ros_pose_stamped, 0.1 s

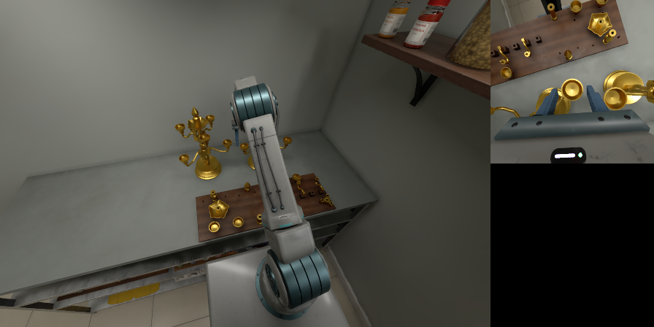R 618 -19 214, -34 8 -94, 21 98 0, 56. Base. Camera 0 131 784, 65 -16 -75, -24 -97 0
pose: {position: {x: 0.6176, y: -0.0185, z: 0.2136}, orientation: {x: -0.105, y: -0.979, z: -0.020, w: 0.175}}
gripper: {position: 0.0555}
base: {forward: 0.0000, left: 0.0000, turn_left: 0.000}

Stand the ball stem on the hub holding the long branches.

pose: {position: {x: 0.6078, y: 0.0057, z: 0.2283}, orientation: {x: -0.197, y: -0.959, z: -0.045, w: 0.197}}
